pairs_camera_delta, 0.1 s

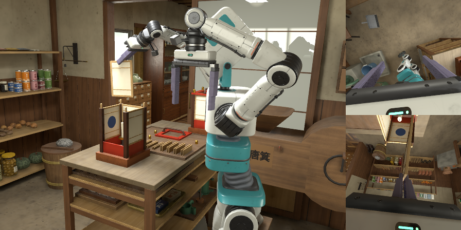R -259 -265 1493, -69 46 56, -57 14 -81, 5. L 63 -38 965, -3 97 22, -78 -16 60, 128. Base. Camera 604, 3 -98 -22

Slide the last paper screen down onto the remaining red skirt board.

R: position x=-32 y=+12 z=-6 rotation rx=+2.9 ry=-4.8 rz=+1.2 grip=+1 | L: position x=+0 y=+0 z=+0 | base forward=+0 left=+0 turn_left=+0.0
